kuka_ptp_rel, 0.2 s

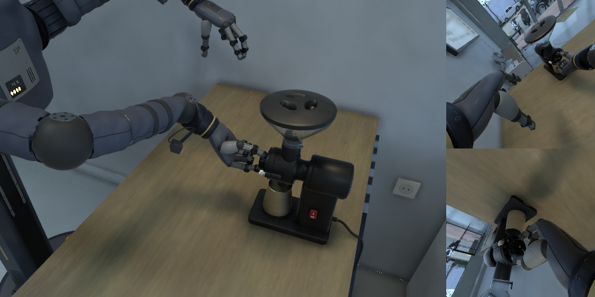R joints 88 11 -105 80 34 -65 -73, 716 -29 167, 98 -19 0, 4 20 -98, 22, tips 15 21 124, 15 71 125, 6 45 62, -10 42 56, -22 42 51. L joints 116 57 -101 109 -102 57 -141, 582 207 325, 18 -5 -98, -93 32 -18, 96, tips 15 11 123, 24 -104 125, 6 -104 126, -10 -40 66, -21 -39 60. Torso joints 727. Base. Camera 730 -697 717, -12 78 -61, 99 17 1

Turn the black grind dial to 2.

R: PTP_REL {A1 0.98, A2 -3.20, A3 -1.96, A4 -3.07, A5 2.57, A6 -3.99, A7 -5.43}
R: GRIP(6.8)
L: PTP_REL {A1 0.02, A2 0.03, A3 0.01, A4 0.05, A5 -0.01, A6 0.02, A7 0.03}
